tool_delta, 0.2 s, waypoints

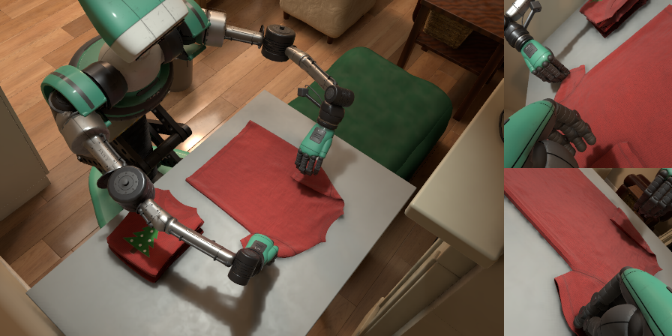R 66 1155 488, 1 100 1, 44 -1 90, 0, tips 14 54 121, 22 48 125, 3 48 126, -13 47 122, -28 49 109. L 217 1087 760, 4 100 -4, 58 1 81, 28, tips 15 -26 124, 21 -68 125, 4 -68 125, -12 -68 122, -28 -70 109. Base. Camera 1952, 4 83 56, 100 -5 0

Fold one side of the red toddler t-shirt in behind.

R500499502500500500501t506524485i497482491m502490494r500500500l501500500 L502488526500499502501t500501500i500500500m501499500r500500500l500500500 B500500500
